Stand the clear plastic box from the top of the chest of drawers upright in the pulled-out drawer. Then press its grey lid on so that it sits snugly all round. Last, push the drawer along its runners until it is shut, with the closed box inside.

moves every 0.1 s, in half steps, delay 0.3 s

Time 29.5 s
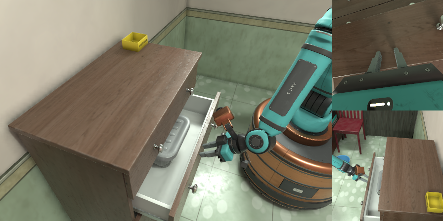C541 R537678397426560530462500407036

R420496536506500514500
R442496526504500510500
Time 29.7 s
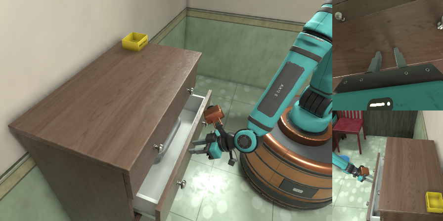C541 R527678401422555531462500407036

R462496518
R474496511
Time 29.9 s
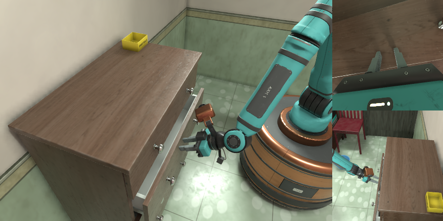C541 R518678405419550533462500407036

R479496510
R483496508
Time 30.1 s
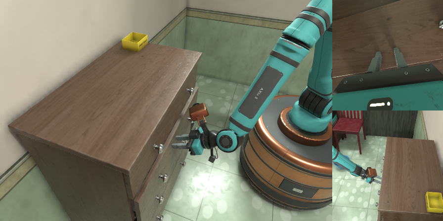C541 R512678408418546533462500407036

R501498501
hold
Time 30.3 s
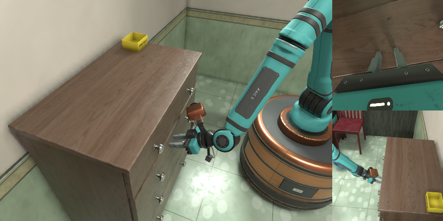C541 R509678409418546533462500407036

hold
hold
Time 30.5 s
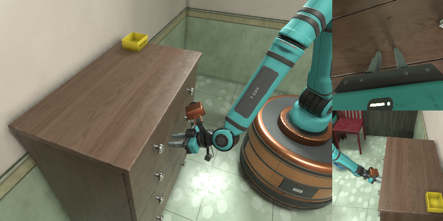C541 R509677409417545533462500407036

R500498500
R500498500499500499540
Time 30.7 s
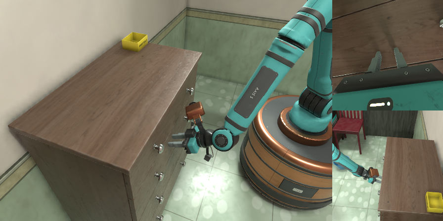C541 R509678409417545534462500407036

R513498496500500500540
R531496489500500500540
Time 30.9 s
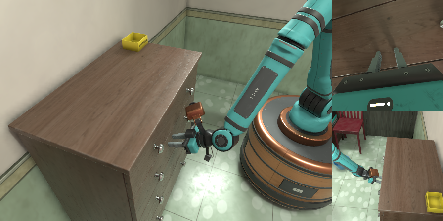C541 R509678409417545534462500407036

R553480479500500500540
R568460472500500500526
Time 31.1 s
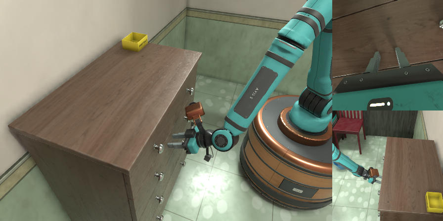C541 R509678409418546533462500407055

R574442470
R571434472
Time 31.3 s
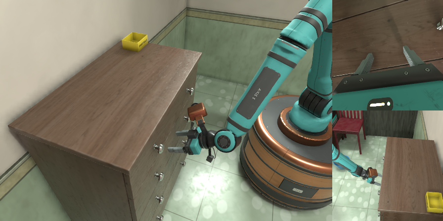C541 R512678408417545534462500407094

R557440478
R541452485
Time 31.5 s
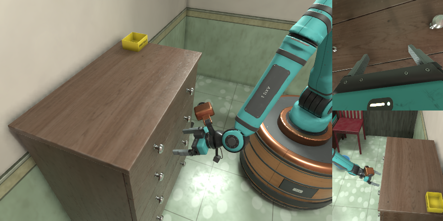C541 R519674405417545534462500407110

R524470490
hold
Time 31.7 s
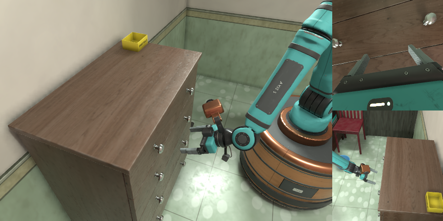C541 R525668402417545534462500407110

hold
hold
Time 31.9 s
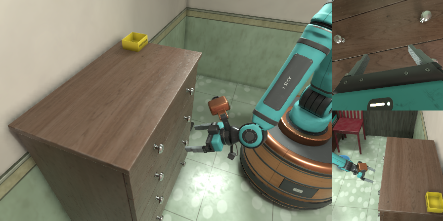C541 R528664401417545534462500407110

hold
hold
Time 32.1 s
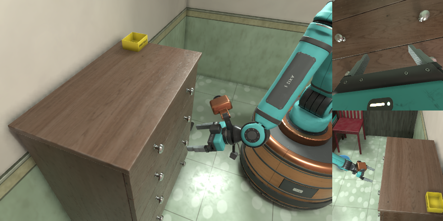C541 R529663400417545534462500407110

hold
hold
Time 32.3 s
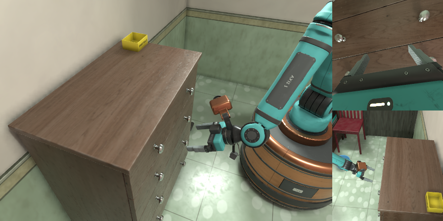C541 R529663400417545534462500407110

hold
hold
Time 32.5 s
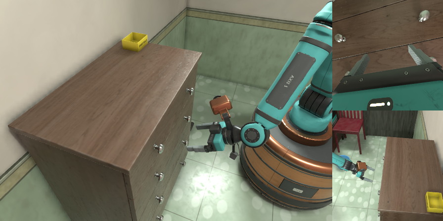C541 R529663400417545534462500407110

hold
hold
